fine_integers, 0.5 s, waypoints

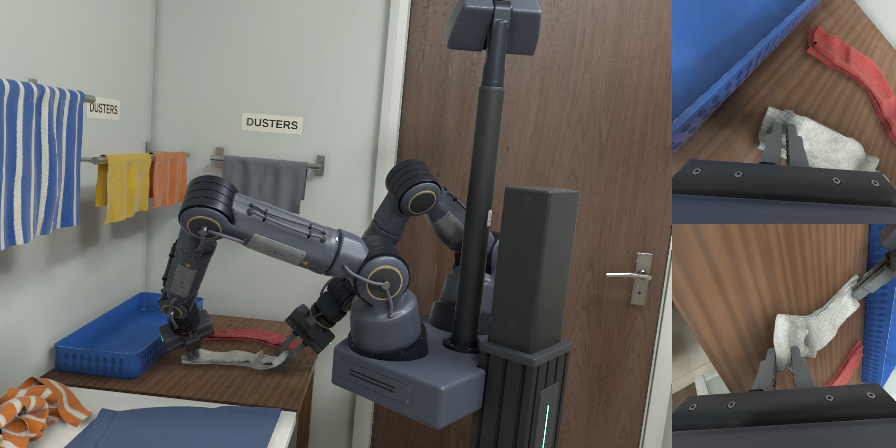R 366 141 33, 55 28 -78, 70 36 62, 16. L 524 291 22, 42 -48 -77, -35 -87 35, 6. Base. Camera -678 1130 552, 67 -73 -13, -73 -68 8
36609,14139,3299,13927,22900,7916,1640,52374,29111,2181,25765,-3542,7019,569,0,0,0

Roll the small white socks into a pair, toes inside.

35766,14068,4274,13934,22898,7907,1640,52381,29228,1888,25813,-3521,7000,822,7,-2,-3
